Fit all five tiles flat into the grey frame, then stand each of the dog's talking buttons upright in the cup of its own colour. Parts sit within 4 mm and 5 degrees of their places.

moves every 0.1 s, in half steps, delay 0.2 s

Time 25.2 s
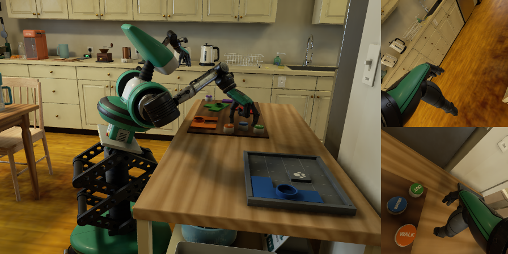C518 R554589529501600497592498460072t515503624i524590626m506590626r490540566l478539560e479563474 L490560750499600500435500424096t515512623i521394624m504394625r488393622l472396602e418573720

R494502562503494500500e589564545
R494498560500494500500e562520536
R493496554500494500500e541490527
R495498553500494500500e533480523
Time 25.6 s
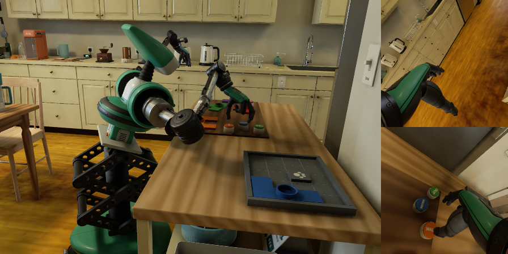C518 R553589544501600498594498465072t515503624i524590626m506590626r490540566l478539560e502580483 L491560750499600500435500424096t515512623i521394624m504394625r488393622l472396602e418573720

R494500565500492500500e539472531
R493498587500490500500e553466546
R490498605500488500500e562462563
R488500609500488500500e562464574
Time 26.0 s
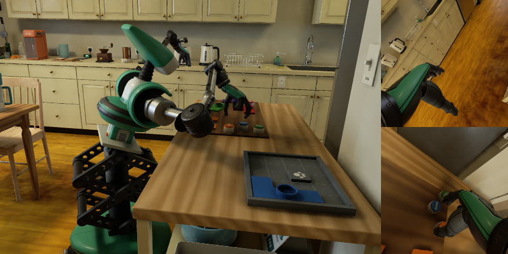C518 R552589556501600498595498470072t515503624i524590626m506590626r490540566l478539560e508576488 L490560750499600500435500424096t515512623i521394624m504394625r488393622l472396602e418573720

R487500611501488501500e555462576
R488500609503488500500e542450575
R488498609503488500500e533440577
R488498609501488499500e521436580
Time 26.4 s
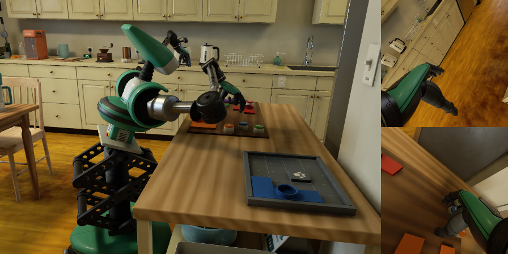C518 R550589579501600498598499478072t515503624i524590626m506590626r490540566l478539560e521568502 L490560750499600500435500424096t515512623i521394624m504394625r488393622l472396602e418573720

R487498611501486499500e514434584
R488498609503486500500e502428583
R488498609503488500500e499440586
R488498609503488500500e502462592
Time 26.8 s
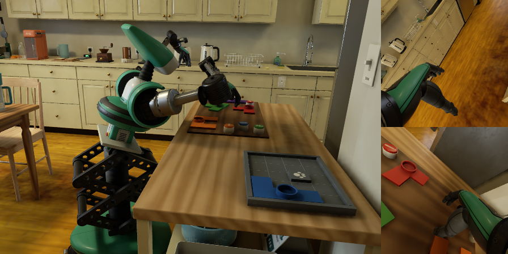C518 R547589602501600498599499487072t515503624i524590626m506590626r490540566l478539560e526555520 L490560750499600500435500424096t515512623i521394624m504394625r488393622l472396602e418573720

R490500611503488500500
R490500611503488500500
R488502607503488500500
R488502598503488500500e493502584
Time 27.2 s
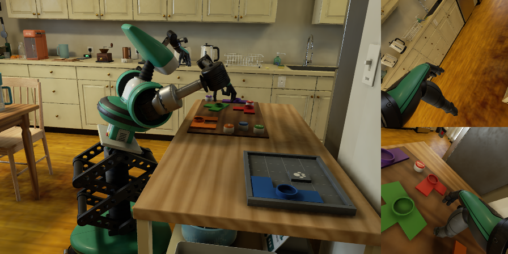C518 R545589625501600499600499495072t515503624i524590626m506590626r490540566l478539560e527545539 L490560750500600500435500424096t515512623i521394624m504394625r488393622l472396602e418573720

R492504580503490500500e490500567
R494510557503492500500
R496512534
R499512516
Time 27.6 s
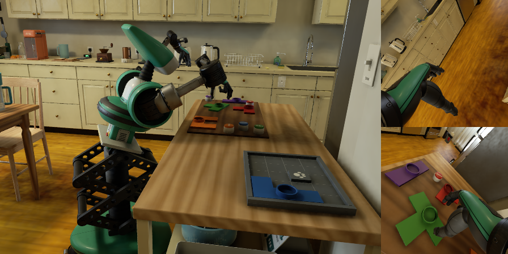C518 R543590645501600499600499503072t515503624i524590626m506590626r490540566l478539560e525546560 L490560750499600500435500424096t515512623i521394624m504394625r488393622l472396602e418573720

hold
R500502500500498500500
hold
hold
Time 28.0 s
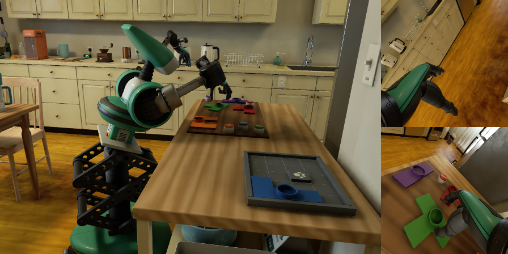C518 R543592648501600500600499503072t515503624i524590626m506590626r490540566l478539560e525547561 L490560750499600500435500424096t515512623i521394624m504394625r488393622l472396602e418573720

hold
hold
R499500499
hold
R499498499
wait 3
R501514499501502501500
R503528500500502503500
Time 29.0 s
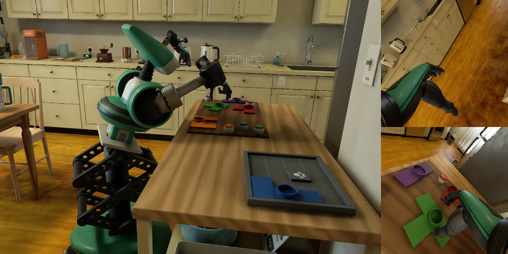C518 R543592647501600500600499504072t515503624i524590626m506590626r490540566l478539560e525547561 L490560750500600500435500424096t515512623i521394624m504394625r488393622l472396602e418573720

R503534500
R500530500
R499522499
R500512500
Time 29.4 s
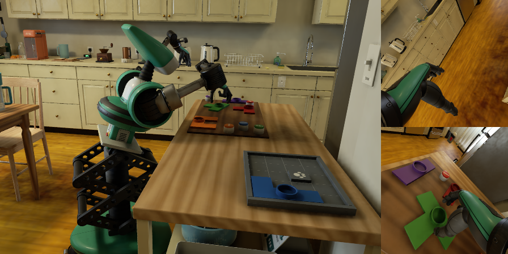C518 R543597647500600500600500503072t515503624i524590626m506590626r490540566l478539560e526549561 L490560750499600500435500424096t515512623i521394624m504394625r488393622l472396602e418573720

hold
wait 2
R499500499t500505500i500496500m500495500
Rt500511500i500490500m500489500
Rt500512500i500489500m500488500
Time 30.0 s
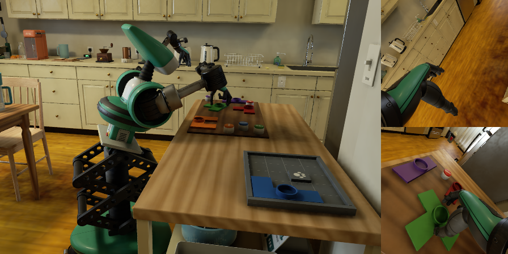C518 R543600648500600500600500503072t515503624i524590626m506590626r490540566l478539560e527550561 L490560750500600500435500424096t515512623i521394624m504394625r488393622l472396602e418573720

R500500500t499511500i500489500m500488500
Rt499510500i500488500m500487500
Rt500499500i500499500m500499500
Rt501508499i499498499m500497498r500500499l501501499
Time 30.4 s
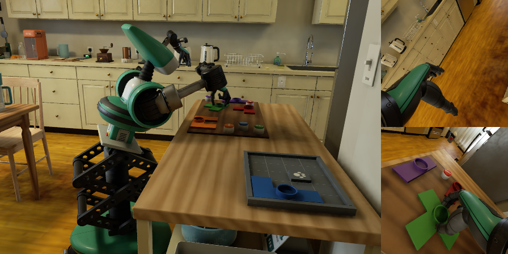C518 R543600647500600500600500503049t515514625i524578626m506578626r490540566l478539560e527551561 L490560750499600500435500424096t515512623i521394624m504394625r488393622l472396602e418573720

Rt502517497i499496498m500495497r500500497l501500497
R500498500t502522496i499492498m500491497
R500488500t501519497i499491499r500500497l501500497
R499474499t501520497i499488499m500488497r500500497l501500497
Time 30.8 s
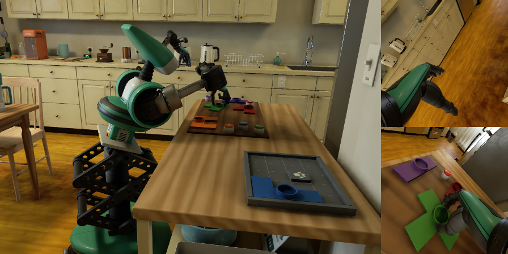C518 R543600647500600500600500503048t515514624i524577625m506577625r490540565l479539559e527551561 L490560750499600500435500424096t515512623i521394624m504394625r488393622l472396602e418573720

R499452499e490478499
R500436494t501520496r500500497l500500498e487470493
R504442460500498500500e496472458
R510458419500496500500t501522496i498490498r500501497l500500498
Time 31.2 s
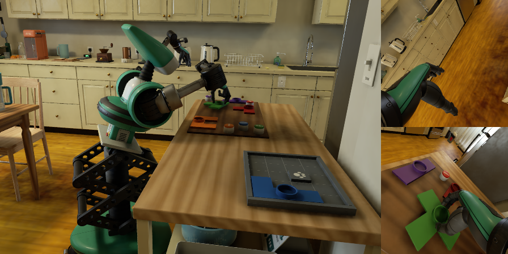C518 R543593647500600500600500503047t515515625i525577626m506577625r490540561l479539555e525547561 L490560750499600500435500424096t515512623i521394624m504394625r488393622l472396602e419573720

R515476393500494500500
R516492389
R516500389499496501500t502521496r499501498l500501499
R514500388499494501500e491520383
